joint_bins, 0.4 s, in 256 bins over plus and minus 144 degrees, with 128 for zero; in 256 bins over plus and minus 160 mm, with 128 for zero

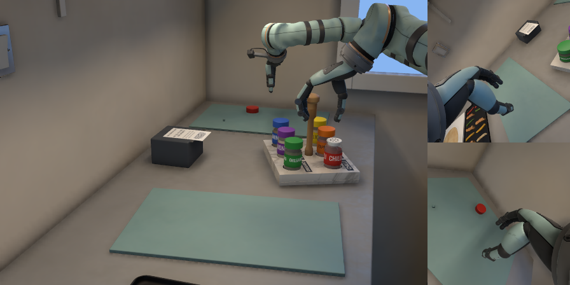R joints 117 77 -107 65 119 -118 144, 581 -538 135, -1 0 -100, -14 -99 0, 58, tips 13 4 104, 20 75 105, 5 74 105. L joints 117 64 -71 97 113 -92 74, 583 119 240, 1 0 -100, -97 26 -1, 47, tips 13 -10 104, 20 -69 105, 6 -69 106. Torso joints 158. Base. Camera 831 1048 530, -4 -94 -35, -100 4 -1

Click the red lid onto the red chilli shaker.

128 128 128 128 128 128 129 185 128 128 128 128 128 128 128 128 128 128 128 128 128 128 128 128 148 128 128 128 128 128 128 128 128 128 128 131 83 136
